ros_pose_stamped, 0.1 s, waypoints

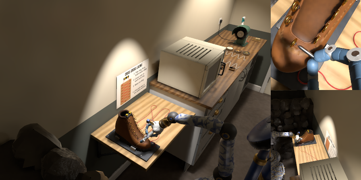R 587 8 900, 61 12 -78, 3 -99 -12, 60, tips 0 -97 135, 8 0 131, -9 -1 132. Base. Camera 121 1125 2038, 38 -75 -54, -87 -48 5
pose: {position: {x: 0.5873, y: 0.0076, z: 0.9000}, orientation: {x: -0.944, y: 0.006, z: -0.325, w: 0.063}}
gripper: {position: 0.0599}
thumb: {thumb_x: 0.0000, thumb_y: -0.0968, thumb_z: 0.1353}
index: {index_x: 0.0085, index_y: 0.0002, index_z: 0.1315}
middle: {middle_x: -0.0086, middle_y: -0.0011, middle_z: 0.1316}
base: {forward: 0.0000, left: 0.0000, turn_left: 0.000}

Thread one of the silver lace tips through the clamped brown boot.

pose: {position: {x: 0.5882, y: 0.0106, z: 0.9000}, orientation: {x: -0.945, y: -0.005, z: -0.326, w: 0.041}}
gripper: {position: 0.0444}
index: {index_x: 0.0025, index_y: -0.0001, index_z: 0.1282}
middle: {middle_x: -0.0025, middle_y: -0.0012, middle_z: 0.1282}
base: {forward: -0.0001, left: 0.0003, turn_left: 0.000}
